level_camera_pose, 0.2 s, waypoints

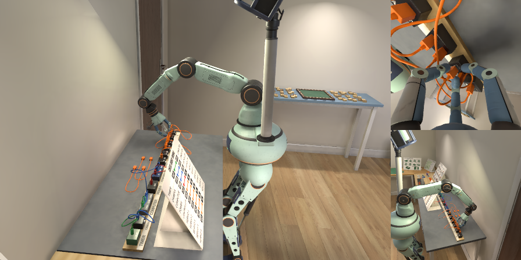R -145 778 1668, 54 84 0, -31 19 93, 24, tips 0 -22 147, 18 11 147, -16 8 145. Base. Camera 843, 2 41 91, 100 -4 0
R464695667554584500469519593024t500500500i500500500m500500500 B500500500

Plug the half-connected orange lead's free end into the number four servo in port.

R464694667551586501468518593029t500499500m493504503
